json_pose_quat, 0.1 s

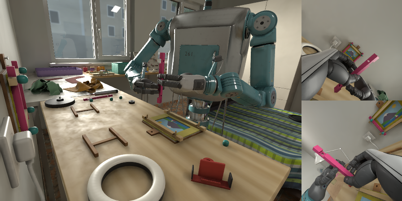R 477 -1 151, -1 100 0, 100 1 0, 19, tips 15 29 124, 24 63 125, 7 63 126. L 475 17 190, 4 -100 -1, -100 -4 1, 10, tips 15 -34 124, 24 -59 125, 6 -59 125. Base. Camera 927 299 275, -77 -56 -30, -60 80 4
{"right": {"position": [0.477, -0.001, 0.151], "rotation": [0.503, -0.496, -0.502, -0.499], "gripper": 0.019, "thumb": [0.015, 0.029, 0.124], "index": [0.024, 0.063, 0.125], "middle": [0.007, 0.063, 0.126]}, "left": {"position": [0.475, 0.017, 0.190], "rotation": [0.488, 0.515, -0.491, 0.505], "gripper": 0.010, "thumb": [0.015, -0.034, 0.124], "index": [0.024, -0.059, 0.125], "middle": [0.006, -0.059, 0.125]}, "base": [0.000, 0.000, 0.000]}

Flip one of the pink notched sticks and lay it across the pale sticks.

{"right": {"position": [0.476, -0.022, 0.151], "rotation": [0.499, -0.498, -0.506, -0.497], "gripper": 0.026, "thumb": [0.015, 0.026, 0.124], "index": [0.024, 0.067, 0.125], "middle": [0.007, 0.067, 0.126]}, "left": {"gripper": 0.000, "thumb": [0.016, -0.042, 0.122], "index": [0.023, -0.054, 0.124], "middle": [0.006, -0.056, 0.123]}}
